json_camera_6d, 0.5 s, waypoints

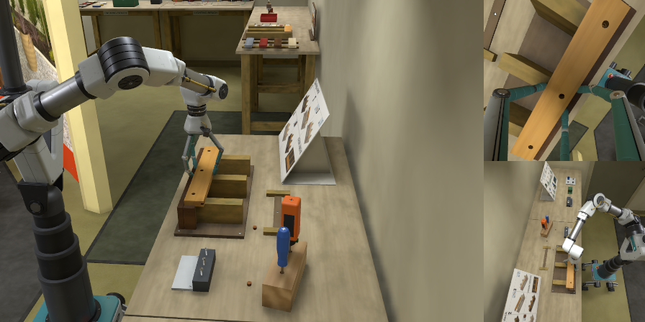R -138 34 1516, 0 89 45, -100 -4 9, 63, tips 0 -47 199, 28 18 199, -28 18 199. Base. Camera 815, -2 -89 -45
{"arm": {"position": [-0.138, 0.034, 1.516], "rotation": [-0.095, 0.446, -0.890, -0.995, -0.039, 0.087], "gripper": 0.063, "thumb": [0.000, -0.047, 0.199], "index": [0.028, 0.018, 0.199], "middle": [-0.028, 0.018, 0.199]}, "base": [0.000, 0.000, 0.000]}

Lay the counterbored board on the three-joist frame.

{"arm": {"position": [-0.140, 0.035, 1.517], "rotation": [-0.094, 0.447, -0.889, -0.996, -0.037, 0.087], "gripper": 0.044, "thumb": [0.000, -0.025, 0.196], "index": [0.017, 0.008, 0.195], "middle": [-0.017, 0.007, 0.195]}, "base": [0.000, 0.000, 0.000]}
